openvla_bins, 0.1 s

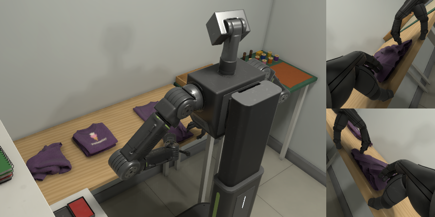R 156 134 1797, -47 62 63, -82 -57 -6, 49, tips 12 8 105, 18 70 105, 3 70 105, -11 71 102, -24 73 92. L 42 181 1729, -4 43 90, 1 90 -43, 50, tips 13 -8 105, 18 -71 105, 4 -71 105, -10 -72 102, -23 -73 92. Base. Camera 1181, 3 -81 -59

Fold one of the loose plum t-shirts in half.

128 130 129 128 128 128 158 128 128 128 128 128 128 128 128 128 128 128 128 128 128 128 128 129 129 128 128 128 161 128 128 128 128 128 128 128 128 128 128 128 128 128 128 128 128 128 128
